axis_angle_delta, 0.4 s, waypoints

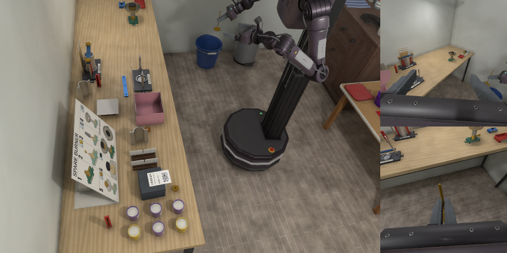R 382 -342 1015, 76 -5 -65, -7 -100 0, 3. L 416 157 1268, 67 -71 -21, -72 -69 2, 110. Base. Camera 789 1466 2105, -11 -63 -77, -99 7 9

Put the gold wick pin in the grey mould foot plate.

right position: 0.3 0.0 0.0; rotation: -0.20 0.98 -0.08 0.1; gripper: 0.0
left position: 0.3 0.1 0.0; rotation: -0.54 0.84 -0.01 0.1
base: 4.8 0.3 0.0
